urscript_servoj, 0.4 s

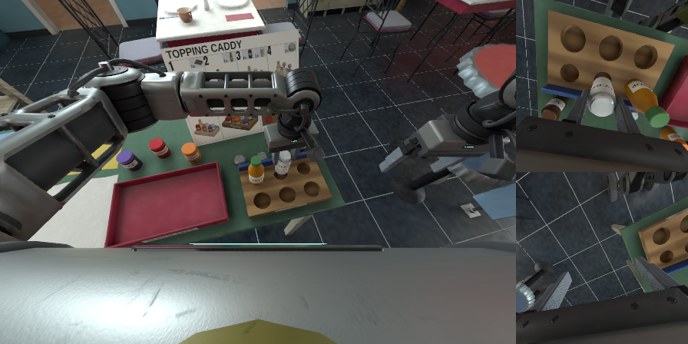R joints 13 91 -21 130 -94 83 -140, 300 -350 191, 0 0 -100, 0 100 0, 110. L joints 73 2 -90 90 -108 89 -79, 366 -73 123, 1 0 -100, -23 97 0, 41. Torso joints 476. Base. Head 0 62. Camera 104 0 530, 47 0 -88, 0 -100 0
servoj([0.2329, 1.5916, -0.3640, 2.2736, -1.6379, 1.4570, -2.4412]) # right
rq_move(0) # right
servoj([1.2697, 0.0372, -1.5743, 1.5679, -1.8769, 1.5569, -1.3727]) # left
rq_move(160) # left
set_torso([0.476])
set_base([0.000, 0.000, 0.0000])
set_head([0.0000, 1.0814])

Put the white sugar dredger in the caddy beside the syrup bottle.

servoj([0.2327, 1.5924, -0.3643, 2.2741, -1.6379, 1.4561, -2.4410]) # right
servoj([1.2381, 0.0351, -1.6049, 1.5465, -1.9062, 1.5198, -1.3807]) # left
rq_move(173) # left
set_base([0.000, 0.000, -0.0001])
